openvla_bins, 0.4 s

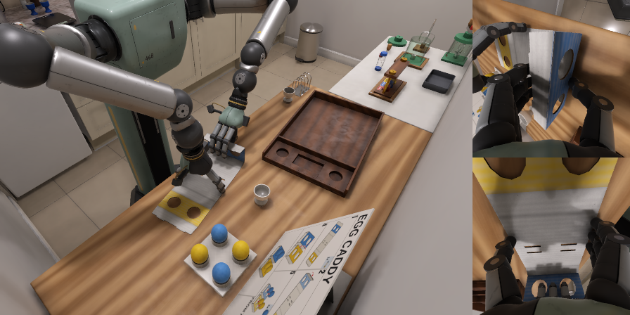R -106 72 871, 6 57 82, -88 -36 31, 121, tips 0 -70 145, 23 69 146, 0 69 147, -23 69 147. L -43 -24 924, -30 93 22, 39 -10 92, 48, tips 0 37 146, 23 -28 146, 0 -28 146, -23 -28 147. Base. Camera 1579, 0 -69 -72

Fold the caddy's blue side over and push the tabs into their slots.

127 129 127 128 128 128 215 128 128 128 128 128 128 128 128 128 128 128 128 145 90 130 127 128 128 73 128 124 128 128 128 128 128 128 128 128 128 128 128 128 128
